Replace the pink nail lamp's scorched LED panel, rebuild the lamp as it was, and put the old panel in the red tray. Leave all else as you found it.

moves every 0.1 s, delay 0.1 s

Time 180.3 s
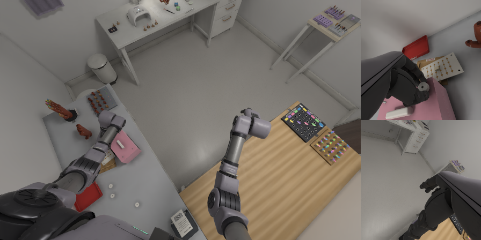C569 R582684320500600500538500593096t515488623i526605624m505606625r484606622l460602603e536643227 L381729303499600500547500588016t514472624i522440626m505441625r488458556l472461551e407643254

L500500501500495499500
hold
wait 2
Lt503487497i499508498m500505498r500499500l500499500
Lt501495499i500503499m500502499
L500501501500499500500t500501500i500500499m500499500r500501500l500501500
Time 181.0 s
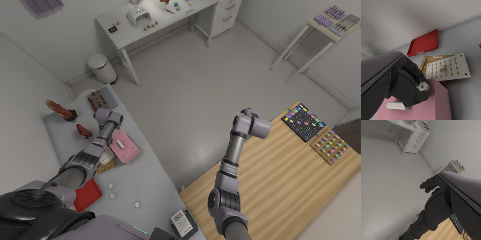C569 R582684320500600500538500593096t515488623i526605624m505606625r484606622l460602603e536642227 L381729303500600500535500594016t514472624i522440626m505441625r488458556l472460551e407642258

Li500499500r500501500l500501500
Lt500501500m500499500
L500500500500503500500t500501500i500499500
L500500500500515500500t500502500i500498500m500498500
L500500500500528500500t500505500i501493500m500493500r500500502l500500502
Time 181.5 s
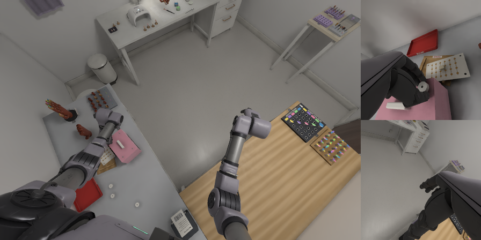C569 R582684320500600500538500593096t515488623i526605624m505606625r484606622l460602603e536643227 L381729303500600500538500593020t514473624i522438626m505439626r488458556l473461551e407642258

L500501499500540500500t501505500i501490499m500489499r500501505l500501504
L499500500500548500500t501503500i501493499m500492500r500501505l500501505
L500500499500551500500t501500500i500498500m500497500r500501506l500501505
L500500500501553500500r500501505l500501504
L500501499501553500500t500499500i500501500
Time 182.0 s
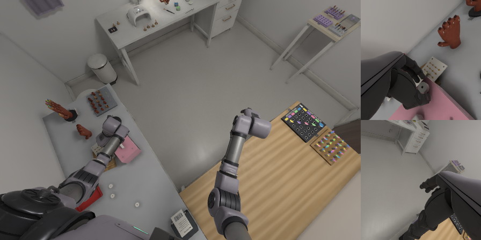C569 R582684320500600500538500593096t515488623i526605624m505606625r484606622l460602603e536642227 L381729303500600499593500536034t515478624i523429625m505429625r489460563l473462557e407646241

L500500500501552500500t500499500r500500502l500500502
L501500500501552500500r500500501
L500500500501552500500
L500500500501553500500
L500500500501552499500
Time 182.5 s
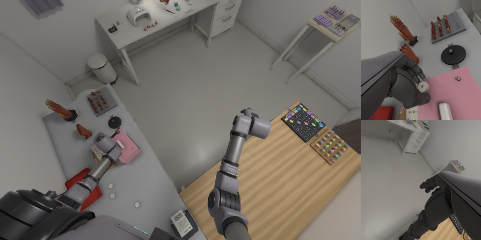C569 R582684320500600500538500593096t515488623i526605624m505606625r484606622l460602603e536642227 L381729303499600499582500443032t515477624i523430625m505429625r489460566l473462560e397642220

L500500500500552499500
L500499499500551499500
L500499500501543499500
L499499500501532499500
L500500501501521499500
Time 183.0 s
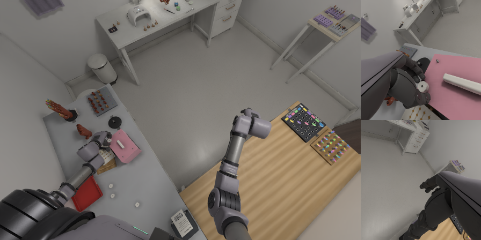C569 R582684320500600500538500593096t515488623i526605624m505606625r484606622l460602603e536642227 L382729303499600500509500400032t515477624i523430625m505429625r489460566l473462560e383632215

hold
L500500500500502500500
hold
hold
Lt500496500i500503500m500504500
Lt500495500i500504500m500505500
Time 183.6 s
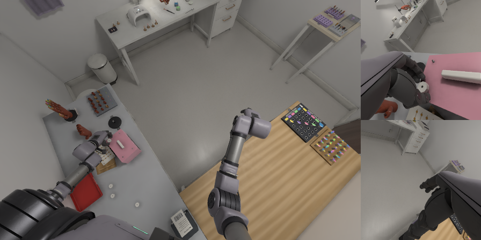C569 R582684320500600500538500593096t515488623i526605624m505606625r484606622l460602603e536642227 L382729303500600501496501400032t515477624i523430625m505430625r489460566l473462560e380631216

Lt500495500i500504500m500505500
Lt500495500i500505500m500505500
Lt500496500i500504500m500505500
Lt500501500i500505500m500505500
Li500505500m500505500
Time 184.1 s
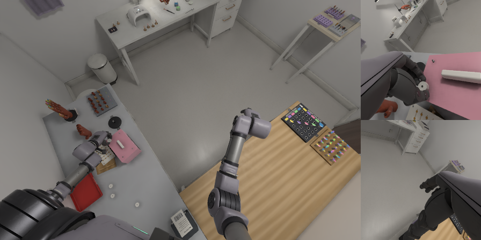C569 R582684320500600500538500593096t515488623i526605624m505606625r484606622l460602603e536642227 L382729303500600500496500400019t515471625i522437625m505437626r489460566l473462560e380631216

Li500505500m500500499
Lt500498500i500501500m500501500
Lt501491498i500501499m500503498l500500499
Lt501487497i500505498m500507498r500500497l500500497
Lt501489497
L499500500500493500500r500500497
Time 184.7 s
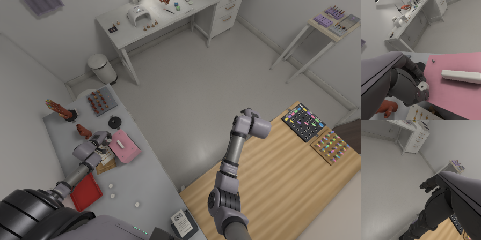C569 R582684320500600500538500593096t515488623i526605624m505606625r484606622l460602603e536642227 L382729303500600500496500400017t515470624i522439625m505439625r489460564l473462558e380631216

L499500500499481500500r500500497l500500498
L499500500499470500500l500500498
L499500500500458500500r500500497l500500498
L499500500500450500500t501488497i499506498m500507497r500499497l500500498
L499500500500448500500t501487497i499507498m500508497l500499498
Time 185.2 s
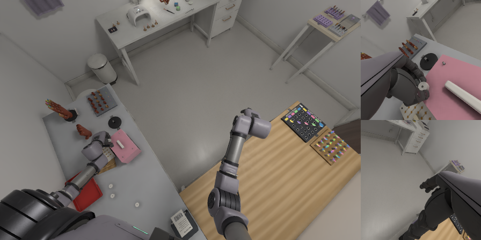C569 R582684320500600500538500593096t515488623i526605624m505606625r484606622l460602603e536643227 L382729304500600500546500411016t515470624i522439625m505439626r489460560l473462555e385634214

L499500500500448500500t501486496r500499498l500499498
L499500500500448501500r500499498l500499498
L499501499499448501500
L499501499499448500500r500499499l500499499
L499500499499448500500
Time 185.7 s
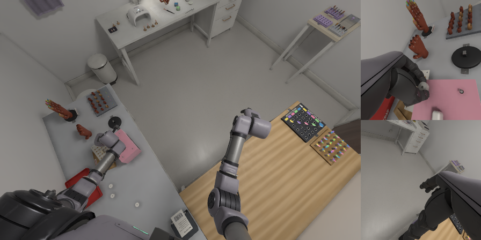C569 R582684320500600500538500593096t515488623i526605624m505606625r484606622l460602603e536643227 L381729304500600500599500488016t515471624i522440625m505440625r488458557l473461552e400645224

L499500499499448500500
L500501499499447500500
L500500499499448500500
L500500499499451500500
L500500499499458499500
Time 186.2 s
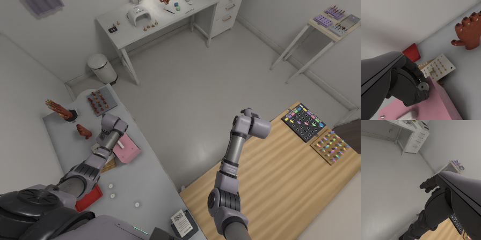C569 R582684320500600500538500593096t515488623i526605624m505606625r484606622l460602603e536643227 L381729303499600500566500575016t515470624i522440625m505440626r488458556l472461552e407645247

L500500499499468499500
L500500500500483500500
hold
hold
hold
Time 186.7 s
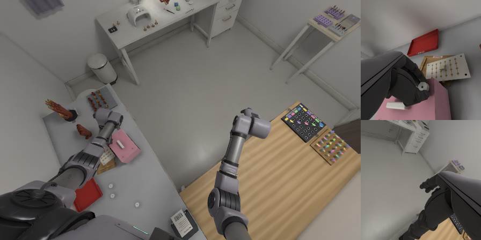C569 R582684320500600500538500593096t515488623i526605624m505606625r484606622l460602603e536642227 L381729303500600500534500594016t515471624i522440625m505440626r488458556l472461552e407642258

Lt501491498i500504499m500505498
Lt500499500i500501500m500501500
Lt500501500i500499500m500499500
hold
Lt500501500i500499500m500499500
L500501500500502500500i500499500m500499500
L500500500500514500500t500504500i500496500m500496500
L500500500500528500500t500506500i501491500m500490499r500501504l500501503
L501501499500541500500t501505500i501492500m500492499r500502506l500501505
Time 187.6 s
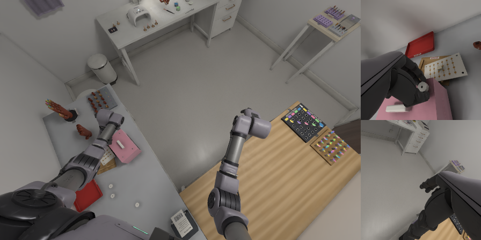C569 R582684320500600500538500593096t515488623i526605624m505606625r484606622l460602603e536643227 L381729303500600500547500588024t514474625i522436625m505435626r488458556l472461552e407643256

L500501500500548500500t501501500m500496500r500502506
L500500500500552500500i500499500r500501505l500501505
L500500500500553500500m500501500r500500504
L500500500501552500500
L500500500501553500500l500500501
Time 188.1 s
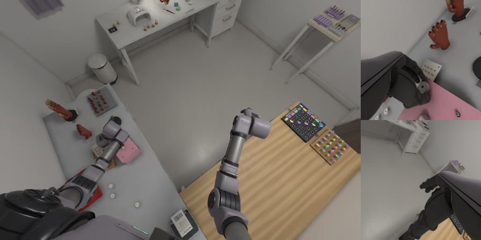C569 R582684320500600500538500593096t515488623i526605624m505606625r484606622l460602603e536642227 L381729303500600499598500518032t515477625i523430625m505430625r489460565l473462559e406647236

L500499501501553500500
L500500501501553500500
L500500501501552499500
L501500500501552499500
L500499500501553499500
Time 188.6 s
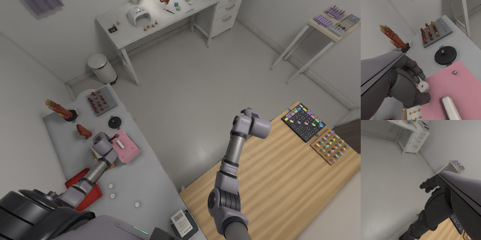C569 R582684320500600500538500593096t515488623i526605624m505606625r484606622l460602603e536642227 L381729304499600499570500428032t515477625i523430625m505430625r489460566l473462559e393640217

L500499500501551499500
L500499500501543499500
L500499500501533499500
L500499501501521499500
L499499501500509500500
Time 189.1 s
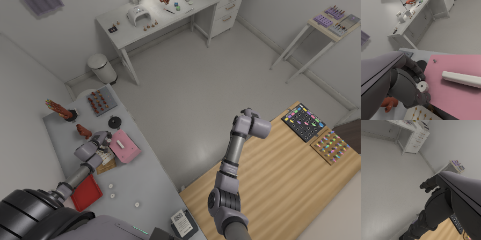C569 R582684320500600500538500593096t515488623i526605624m505606625r484606622l460602603e536642227 L382729303500600500500500400032t515477625i523430625m505430625r489460566l473462559e381631215

hold
L500501500500500500500
hold
Lt500499500i500501500
Lt500495500i500504500m500504500
Lt500494500i500505500m500505500
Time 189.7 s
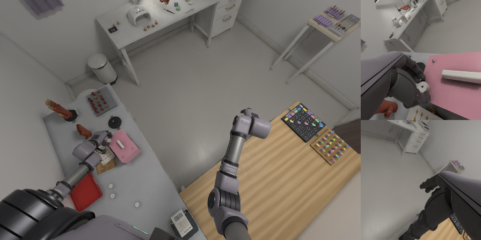C569 R582684320500600500538500593096t515488623i526605624m505606625r484606622l460602603e536642227 L382729304500600500495500400032t515477625i523430625m505430625r489460566l473462559e380631216

Li499505500m500505500
Lt500495500i499505500m500505500
Lt500500499i499505500m500505500
Lt500501500i499506500m500505500
Li500501500m500505500
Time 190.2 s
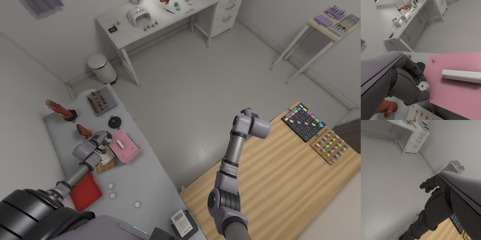C569 R582684320500600500538500593096t515488623i526605624m505606625r484606622l460602603e536642227 L382729303500600500496500400019t515472625i522437626m505437625r489460566l473462559e380631216

Lm500505500
L500500499t500496499i500503499m500501499
Lt501491498i499507498m500502498r500500499l500500499
Lt501487497i499508498m500504497r500500497l500500497
Lt501489497m500505498
L500500500500493500500r500500497
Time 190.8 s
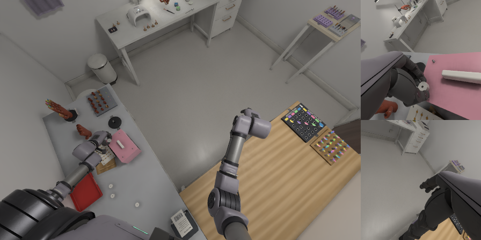C569 R582684320500600500538500593096t515488623i526605624m505606625r484606622l460602603e536643227 L382729304500600500496500400017t515471624i522439626m505440625r489460564l473462557e380631216

L500500500499481500500m500505498r500500497l500500498
L500500500499470500500i499508498l500500498
L499500500500458500500t502488497i499509497m500506497r500500497l500500498
L499500500501451500500t502486496r500499497l500499498
L499500500500447500500t502485496i499509497m500506497l500499498
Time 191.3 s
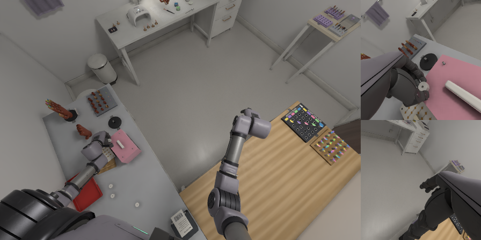C569 R582684320500600500538500593096t515488623i526605624m505606625r484606622l460602603e536642227 L381729304500600500545500411016t514471624i522440626m505441625r489460559l473462554e385634215

L500500500500447500500m500506498r500499498l500499498
L500500500500447500500r500499498l500499498
L500500500499447500500t503485496
L500500500499448500500
L500500500499447500500
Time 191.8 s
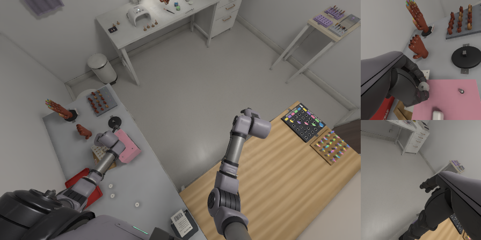C569 R582684320500600500538500593096t515488623i526605624m505606625r484606622l460602603e536643227 L381729304500600501599500487016t514471624i522440626m505441625r488458556l472461552e400644224

L500500500499447500500
L500500500499448500500
L500500500499447499500
L500500500499450499500
L500500500499457499500
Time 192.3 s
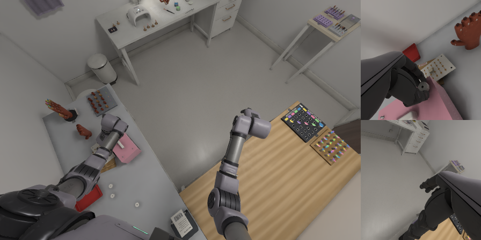C569 R582684320500600500538500593096t515488623i526605624m505606625r484606622l460602603e536643227 L381729303500600501567500574016t515471624i522440626m505441625r488458556l472461551e407645247

L500500500499468499500
L500500500500483499500
hold
hold
hold
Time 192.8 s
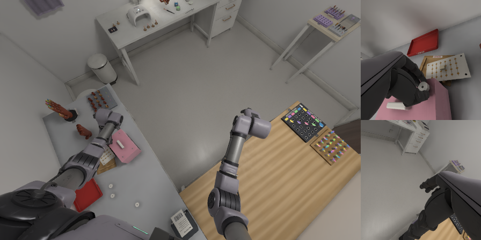C569 R582684320500600500538500593096t515488623i526605624m505606625r484606622l460602603e536643227 L381729303500600500534500594016t515471624i522440626m505441625r488458556l472461551e407642257

Lt502491498i500506498m500503499r500499500
Lt500498500i500501500m500501500r500499500
L500500501500499500500t500501500i500499500m500499500r500501500
Lr500501500
L500500500500500500500t500501500i500499500m500499500
L500500500500503500500i500499500m500499500
L500500500500514500500t500504500i500496500m500496500
L500501500500528500500t501506499i501491499m500489499r500501504l500501503
